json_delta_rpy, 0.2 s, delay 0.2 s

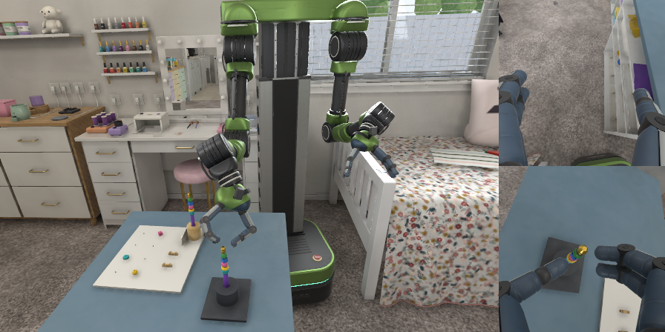R 745 -349 883, 65 -28 -71, 1 -93 38, 29, tips 0 -24 129, 12 22 130, -12 23 131. L 509 141 920, 75 -13 -64, -18 -98 0, 126, tips 0 75 145, 12 -74 147, -12 -74 147. Camera 1308 -350 1333, -91 11 -40, 13 99 -3

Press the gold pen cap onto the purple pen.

{"right": {"position": {"x": -13.2, "y": 0.1, "z": 11.2}, "grip": 0.24}}
